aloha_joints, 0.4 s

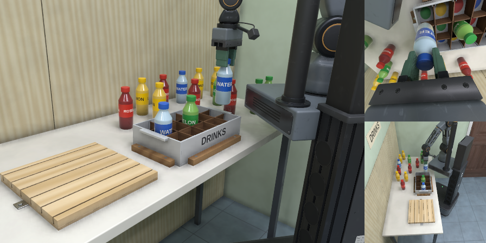R joints -70 1 135 -1 44 33, 162 282 245, 1 0 -100, -61 80 -1, 29. Torso joints 572. Base. Camera -778 630 388, 92 -21 -33, -21 -98 4
[-1.228, 0.009, 2.360, -0.011, 0.774, 0.584, 0.31, 0.572, 0.000, 0.000, 0.000]

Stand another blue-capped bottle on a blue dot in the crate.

[-1.484, 0.109, 2.149, -0.004, 0.883, 0.834, 0.00, 0.572, 0.000, 0.000, 0.000]
